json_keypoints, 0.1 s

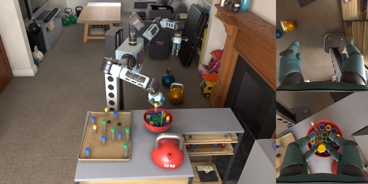R 363 -422 227, 6 48 -87, 99 -13 -1, 32, tips 19 -24 131, 19 24 131, -19 16 131, -19 -17 132. L 366 271 306, 0 0 -100, 0 -100 0, 112, tips 19 66 131, 19 -66 131, -19 -66 131, -19 66 131. Base. Camera 601 -1674 1158, -24 80 -56, 95 30 2
{"right": {"points": [356.4, -479.9, 331.4, 337.5, -418.6, 226.7, 388.7, -425.3, 226.3], "thumb": [18.6, -23.8, 130.9], "index": [18.6, 24.0, 131.2], "middle": [-18.6, 16.2, 131.1], "ring": [-18.6, -17.1, 132.1]}, "left": {"points": [366.7, 270.9, 426.1, 366.5, 205.2, 306.1, 366.5, 336.9, 306.2], "thumb": [18.6, 66.1, 131.0], "index": [18.6, -66.1, 131.0], "middle": [-18.6, -66.1, 131.0], "ring": [-18.6, 66.1, 131.0]}, "base": [0.0, 0.0, 0.000]}

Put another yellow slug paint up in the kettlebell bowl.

{"right": {"points": [374.6, -410.2, 337.8, 382.3, -345.6, 233.8, 426.8, -371.0, 233.9], "middle": [-18.6, 4.1, 126.6], "ring": [-18.6, -6.5, 128.4]}, "left": {"points": [366.8, 271.5, 425.8, 366.7, 205.5, 305.8, 366.7, 337.2, 305.8]}, "base": [0.0, 0.0, 0.001]}
